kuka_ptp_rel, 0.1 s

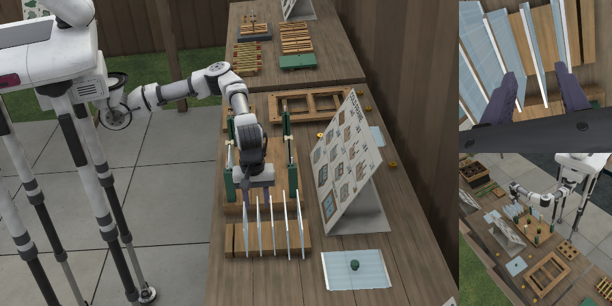R joints 5 101 91 91 80 88 9, 584 -432 154, 0 -1 -100, -96 26 -1, 44. Torso joints 614. Base. Camera 363 -1466 1058, 13 82 -56, 97 -23 -11

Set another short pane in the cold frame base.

PTP_REL {A1 0.00, A2 -0.26, A3 0.26, A4 0.08, A5 0.27, A6 -0.27, A7 -0.05}
GRIP(21.6)
